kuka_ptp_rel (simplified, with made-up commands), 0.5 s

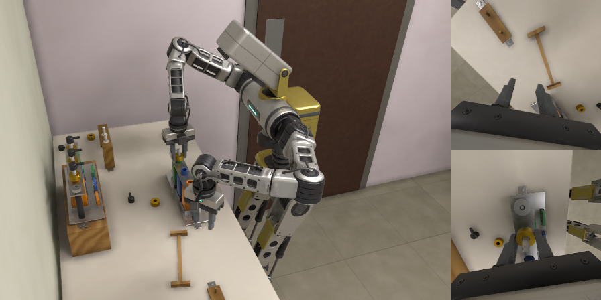R joints 118 23 -119 112 -71 66 161, 376 -67 994, 0 0 -100, -99 -11 0, 34. L joints 113 71 -109 109 97 -90 -103, 402 345 1023, 0 0 -100, 66 -75 0, 42. Torso joints 436. Base. Camera 706 1324 1983, -29 -78 -56, -94 33 3

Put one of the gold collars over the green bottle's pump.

R: PTP_REL {A1 -1.35, A2 0.65, A3 1.72, A4 -0.01, A5 -1.12, A6 1.64, A7 -14.02}
R: GRIP(44.9)
L: PTP_REL {A1 0.01, A2 0.06, A3 0.00, A4 0.04, A5 -0.01, A6 0.00, A7 -0.01}
